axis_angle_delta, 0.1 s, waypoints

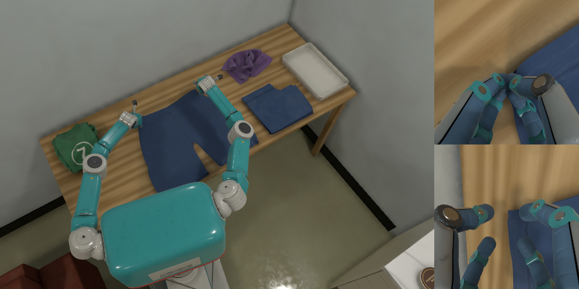R 741 -377 888, 62 -6 -78, -64 53 -55, 37, tips 0 -25 123, 25 0 123, 0 25 123, -25 0 123. L 694 -2 809, 52 -17 -84, 23 -92 33, 0, tips 0 6 122, 3 0 125, 0 -6 125, -10 0 119. Base. Camera -359 -82 2351, 45 -15 -88, -32 -95 0

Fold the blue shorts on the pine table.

right position: -0.4 0.1 0.0; rotation: -0.64 -0.76 0.15 0.5; gripper: 4.2; thumb: 0.0 -0.4 0.0; index: 0.4 0.0 0.0; middle: 0.0 0.3 0.0; ring: -0.4 0.0 0.0
left position: 0.0 0.0 0.0; rotation: 0.35 -0.91 0.24 0.3; thumb: 0.0 -3.0 -2.8; index: -4.4 0.0 -5.3; middle: 0.0 4.3 -5.4; ring: 3.5 0.0 -3.5
base: 0.0 0.0 0.0
